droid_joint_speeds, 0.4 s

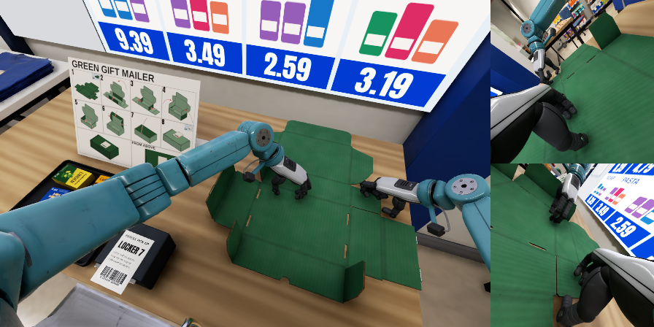R joints 47 21 -28 51 73 -61 -67, 594 -205 2, 6 10 -99, 49 86 12, 27, tips 15 17 107, 16 75 107, 6 44 74. L joints 53 11 -49 60 67 -64 -54, 538 33 17, 0 0 -100, -18 98 0, 42, tips 15 -18 124, 21 -75 125, 4 -75 125. Torso joints 294. Base. Head 19 50. Camera 144 25 595, 61 21 -77, 33 -94 0

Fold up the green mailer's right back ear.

[-0.01, 0.05, -0.01, 0.21, -0.05, -0.06, 0.19, 0.73, 0.002, 0.002, -0.003, 0.000, 0.000, 0.000, 0.000, 0.000, 0.000, 0.00, 0.00, 0.00, 0.00, 0.00, 0.00, 0.00, 0.58, 0.000, 0.000, 0.000, 0.000, 0.000, 0.000, 0.000, 0.000, 0.000, 0.000, 0.000, 0.000, 0.000, 0.00, 0.00]
